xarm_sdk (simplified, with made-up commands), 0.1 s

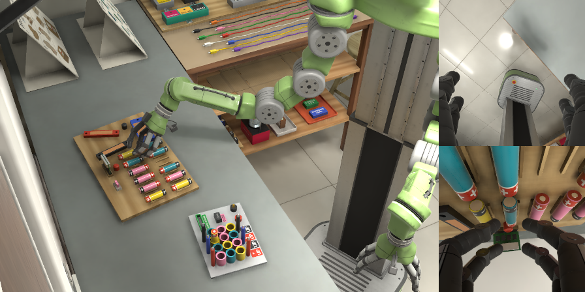R 507 -628 71, 68 -20 -71, 36 93 9, 26, tips 19 -21 147, 18 21 147, -18 21 146, -18 -20 147. L 491 273 160, 0 0 -100, 31 -95 0, 126, tips 18 74 147, 18 -74 147, -18 -74 147, -18 74 147. Base. Camera 1392 463 1415, -55 -46 -70, -63 78 -1
right.set_servo_cartesian([507.2, -627.6, 70.8, 172.9, 44.7, 153.8])
right.set_gripper_position(177)
right.move_thumb(18.6, -21.3, 147.1)
right.move_index(18.4, 20.9, 146.6)
right.move_middle(-18.4, 20.6, 146.5)
right.move_ring(-18.4, -20.2, 146.7)
left.set_servo_cartesian([490.7, 273.0, 160.2, 180.0, 0.1, 18.0])
left.set_gripper_position(850)
left.move_thumb(18.4, 74.0, 146.6)
left.move_index(18.4, -74.1, 146.5)
left.move_middle(-18.4, -74.1, 146.5)
left.move_ring(-18.4, 74.1, 146.5)
base.move(0.0, 0.0, 0.0)

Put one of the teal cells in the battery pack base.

right.set_servo_cartesian([507.2, -628.0, 53.7, 172.9, 44.6, 153.8])
right.move_thumb(18.7, -21.3, 147.1)
right.move_index(18.4, 21.3, 146.5)
right.move_middle(-18.4, 20.2, 146.7)
right.move_ring(-18.4, -19.9, 146.2)
left.set_servo_cartesian([490.8, 272.8, 160.2, 180.0, 0.1, 18.0])
base.move(-0.1, 0.2, 0.0)
